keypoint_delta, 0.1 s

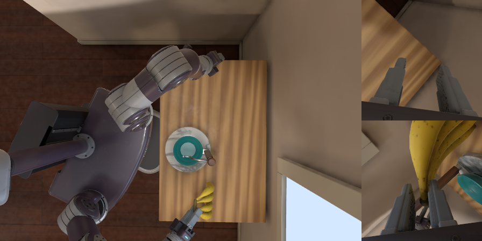R 29 1190 -373, 62 35 70, -55 83 6, 22. L 105 1166 230, 40 87 28, 72 -49 49, 44. Base. Camera 2172, -3 100 -1, 100 3 0

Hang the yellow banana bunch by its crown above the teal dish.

R501500501504495500497505500 L500500500 B500500500
